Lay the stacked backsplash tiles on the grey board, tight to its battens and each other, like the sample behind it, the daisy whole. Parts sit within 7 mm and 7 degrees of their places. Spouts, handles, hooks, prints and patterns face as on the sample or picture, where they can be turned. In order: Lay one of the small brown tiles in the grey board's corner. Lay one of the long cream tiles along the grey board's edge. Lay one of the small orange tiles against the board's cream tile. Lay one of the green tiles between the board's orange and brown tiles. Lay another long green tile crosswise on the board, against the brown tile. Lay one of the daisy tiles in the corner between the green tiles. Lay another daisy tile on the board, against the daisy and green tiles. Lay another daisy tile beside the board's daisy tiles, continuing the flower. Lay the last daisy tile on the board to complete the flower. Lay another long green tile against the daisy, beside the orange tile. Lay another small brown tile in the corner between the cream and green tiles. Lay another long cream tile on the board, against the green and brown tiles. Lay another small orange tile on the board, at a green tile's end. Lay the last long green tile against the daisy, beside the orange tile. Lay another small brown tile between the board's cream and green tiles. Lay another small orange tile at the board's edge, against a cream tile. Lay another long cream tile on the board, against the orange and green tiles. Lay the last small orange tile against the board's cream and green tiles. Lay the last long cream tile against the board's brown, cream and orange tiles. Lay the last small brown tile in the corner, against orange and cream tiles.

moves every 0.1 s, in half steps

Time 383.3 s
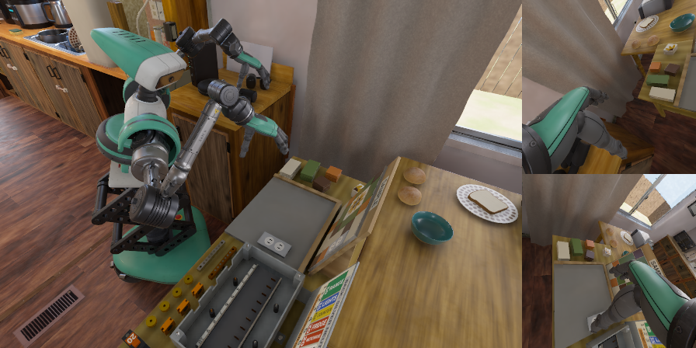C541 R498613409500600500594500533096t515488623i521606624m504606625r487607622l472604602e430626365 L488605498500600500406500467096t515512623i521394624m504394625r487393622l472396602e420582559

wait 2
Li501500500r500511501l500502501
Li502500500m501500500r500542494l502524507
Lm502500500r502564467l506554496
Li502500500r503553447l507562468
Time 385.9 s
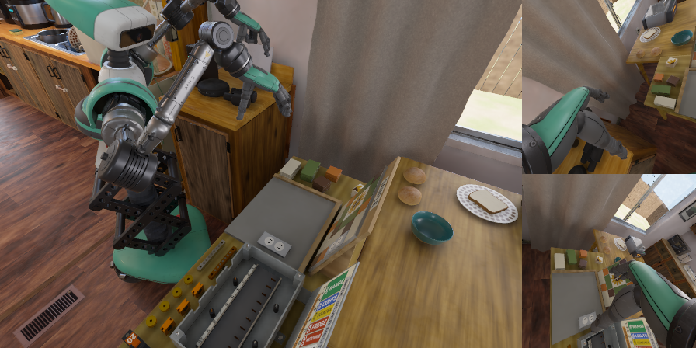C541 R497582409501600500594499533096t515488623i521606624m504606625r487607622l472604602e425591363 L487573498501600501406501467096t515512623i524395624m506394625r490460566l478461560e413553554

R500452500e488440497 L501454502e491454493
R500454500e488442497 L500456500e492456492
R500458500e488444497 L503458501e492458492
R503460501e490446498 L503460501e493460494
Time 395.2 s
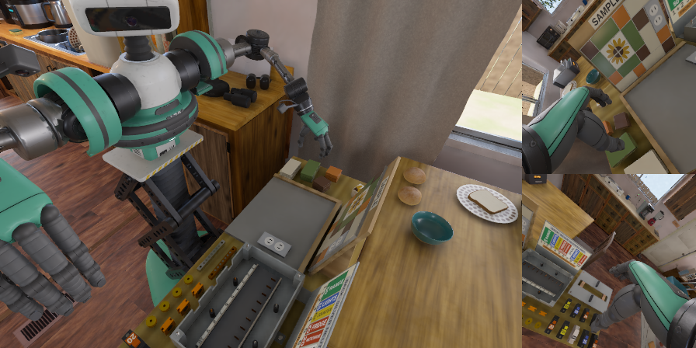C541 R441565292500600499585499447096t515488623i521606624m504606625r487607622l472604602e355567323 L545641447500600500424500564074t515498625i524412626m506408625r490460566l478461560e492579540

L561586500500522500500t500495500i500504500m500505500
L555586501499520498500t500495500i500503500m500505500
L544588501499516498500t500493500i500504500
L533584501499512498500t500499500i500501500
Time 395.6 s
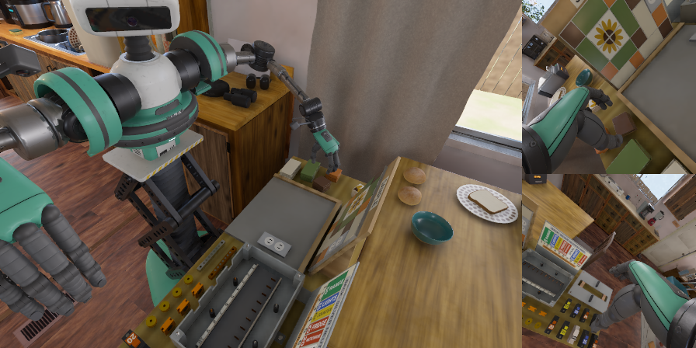C541 R441565292500600499585499448096t515488623i521606624m504606625r487607622l472604602e355567323 L556660447500600500433500574059t515490624i524417626m506416625r490460566l478461560e497588534

L520568500t500495500i500503500m500503500
L509546501t500501500i500500499m500501500
L503524501i500500499
L500506500500500500500i500499500
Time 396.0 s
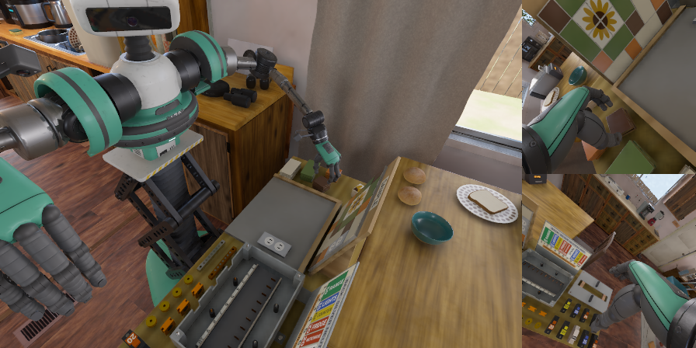C541 R441565292500600499585499448096t515488623i521606624m504606625r487607622l472604602e355567323 L559670447500600500435500576055t515488624i524418625m506418625r490460566l478461560e498594531

hold
hold
hold
L502514504
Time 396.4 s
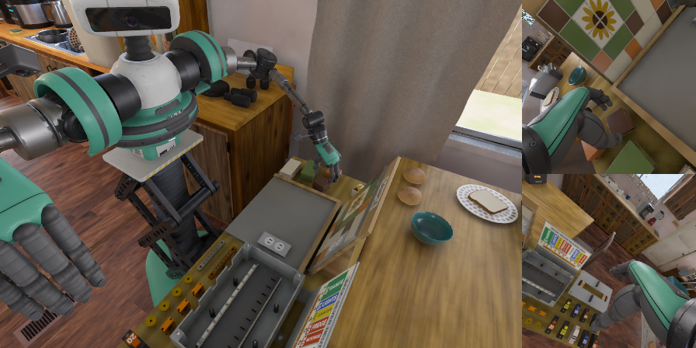C541 R441565292500600499585499448096t515488623i521606624m504606625r487607622l472604602e355567323 L559670447500600500435500576056t515489624i524417625m506418625r490460566l478461560e498594531

L503528507
L502532506
L502526504t500497500i500503500m501503500
L498518501t500495500i500505500m501505500
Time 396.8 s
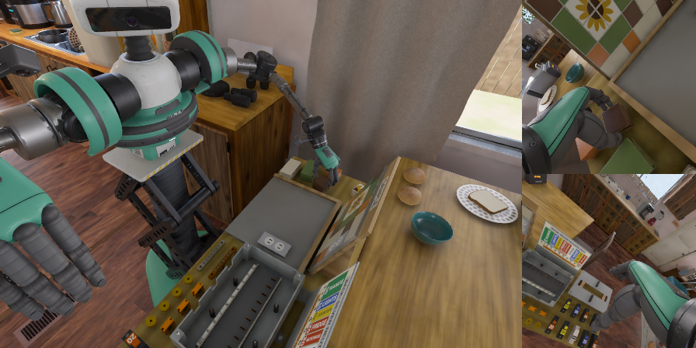C541 R441565292500600499585499448096t515488623i521606624m504606625r487607622l472604602e355567323 L559677448500600500435500576054t515488625i524419625m506419625r490460566l478461560e498596530

Li500505500m500505500
L500502500t500496500i500505500m500505500
Lt500498500i500501500m500501500
Lt500492499i500502500m500503499r500499498l501499498
Lt500487498i499504499m500504498r500500497
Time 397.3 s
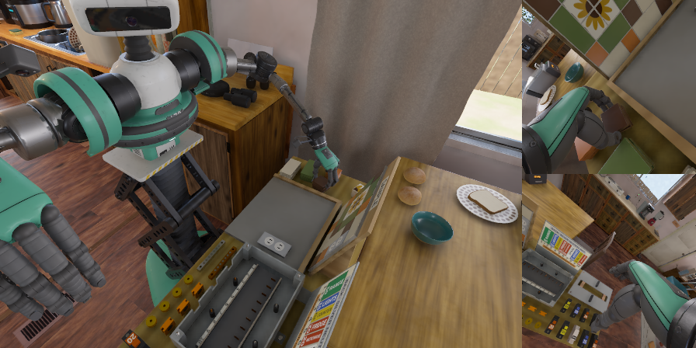C541 R441565292500600499585499448096t515488623i521606624m504606625r487607622l472604602e355567323 L559677448500600500435500576048t515485624i524422625m507422625r490460565l479461559e498596530

L499498498t501486498i499505499m500505498r500500497l501500497
L499490492500498500500t501486498i499507499m500507499r500500497l501500497
L498482479500494500500t501487498r500500497
L493482448500482500500r500500497l500500498
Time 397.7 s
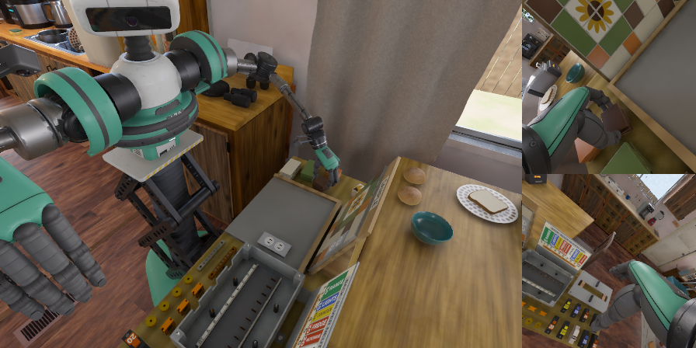C541 R441565292500600499585499448096t515488623i521606624m504606625r487607622l472604602e355567323 L559675445500600500433500574047t515484624i523422625m507422625r490460561l479460556e498597530

L488488420500472500500r500500497l500500498
L486496406499466498500
L486504410499468498500r500499497l500499498
L489512433500476500500
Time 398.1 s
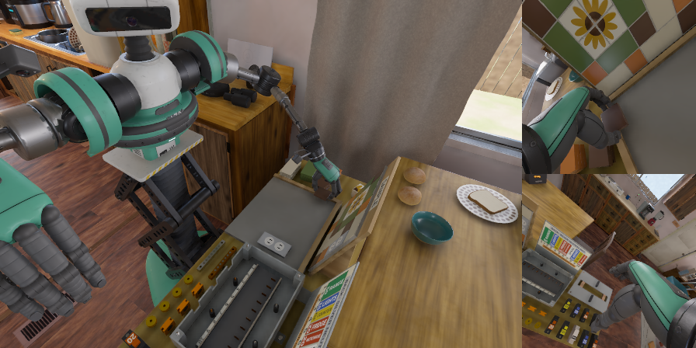C541 R441565292500600499585499447096t515488623i521606624m504606625r487607622l472604602e355567323 L556675427499600500418500558047t515484624i523422625m507422625r490460558l479460553e502607520

L494514459500486500500
L497510484r500499499l500499498
L498504496499498498500
hold
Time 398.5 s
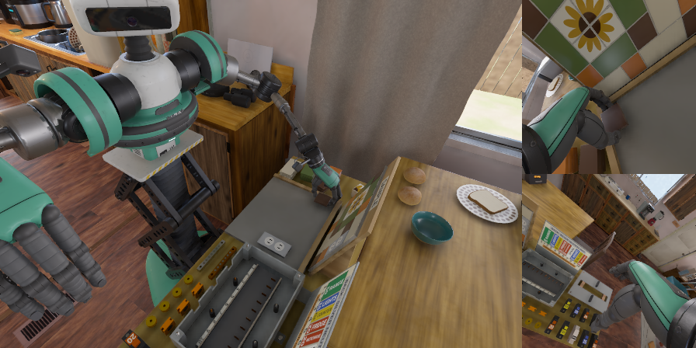C541 R441565292500600499585499448096t515488623i521606624m504606625r487607622l472604602e355567323 L556677424500600499416500554047t515484624i523422625m507422625r490459557l478459551e503611515

Lr499499499l500499499
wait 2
L499502498
L499508498
L497512499
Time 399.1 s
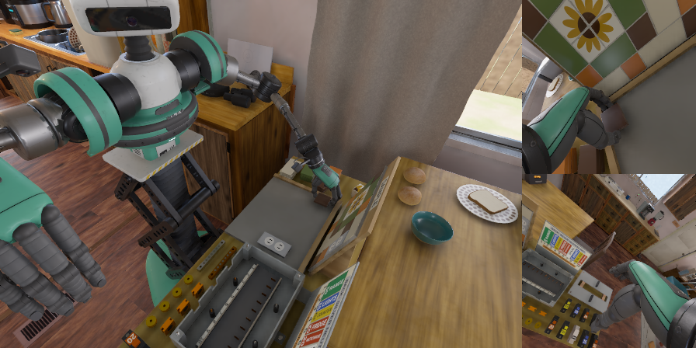C541 R441565292500600499585499448096t515488623i521606624m504606625r487607622l472604602e355567323 L556677423500600499416500554047t515484624i523422625m507422625r490458556l478458551e502611514

L498514501t500490499i500505500m499506499r500499500
L501512502498500501500t500497500i500502500m500502500
L504508505t500501500i500499500m500499500r500501500
Lt500501500r500501500
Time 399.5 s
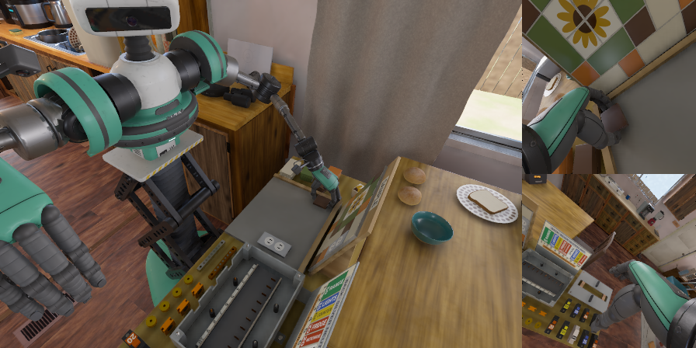C541 R441565292500600499585499448096t515488623i521606624m504606625r487607622l472604602e355567323 L556680423500600499416500554048t515485624i524422625m506422626r490457556l478458551e502612514

Lt500501500i500498500m500498500
Lt500501500i500498500m500498500
L500498500499500498500t500501500m500498500
L496494500495500489500
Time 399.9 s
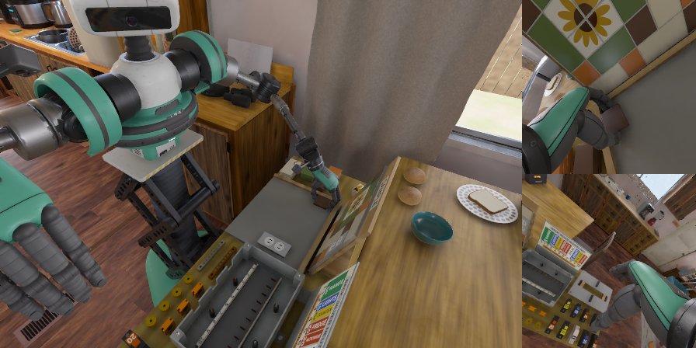C541 R441565292500600499585499448096t515488623i521606624m504606625r487607622l472604602e355567323 L556680424500600498416501554052t515486624i524419625m507419626r490458556l478458551e502612514

L493490499491498480500t500501500r500501502l500502504
L494490496489498479500r500501506l500501503
L502492495489500483500r500501505l501502506
L516496491493500490500
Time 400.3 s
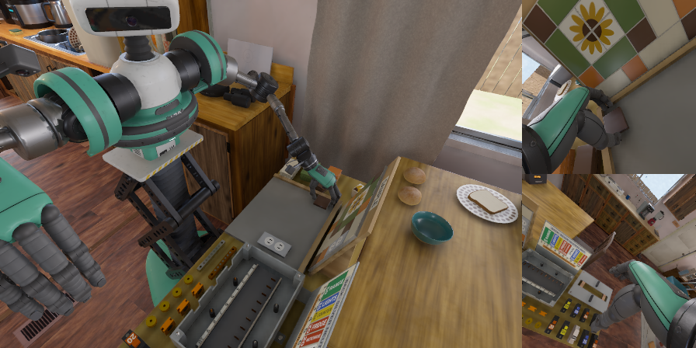C541 R441565292500600499585499448096t515488623i521606624m504606625r487607622l472604602e355567323 L556678423513599492416516553054t515487624i524419625m507419626r490460561l478460554e499613518

L525500487r500500502l500500503
L524500485r500500502l500500502e512500482
L515500489r500500502
Lr500500502
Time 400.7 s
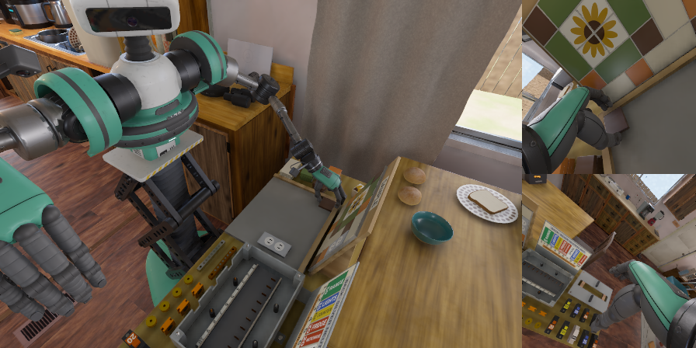C541 R441565292500600499585499448096t515488623i521606624m504606625r487607622l472604602e355567323 L560678420515598491417518552054t515488624i524419625m507419626r490460563l478460558e501613515

Lr500500502
Ll501501501
hold
hold
L495498504
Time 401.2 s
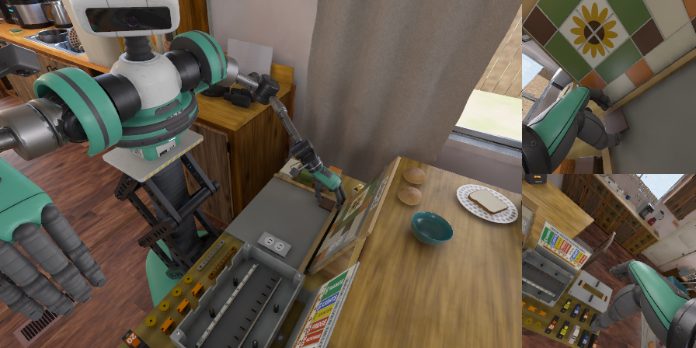C541 R441565292500600499585499448096t515488623i521606624m504606625r487607622l472604602e355567323 L560678420515598491417518552054t515488624i524419625m507419626r490460565l479461559e501613515

L488496507
L490488507
L493480505
L492470512r500500501
